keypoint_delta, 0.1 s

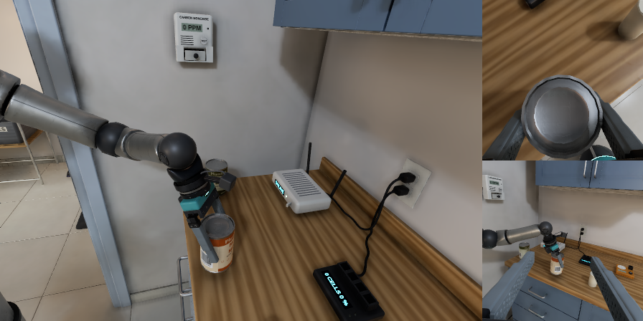R -356 151 74, 74 7 67, 67 0 -74, 80. L -19 422 382, 38 92 -11, -28 0 -96, 74. Camera 516, 3 48 87, 100 -7 0

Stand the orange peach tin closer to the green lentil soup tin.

R500500500 L497495510507499513497499495
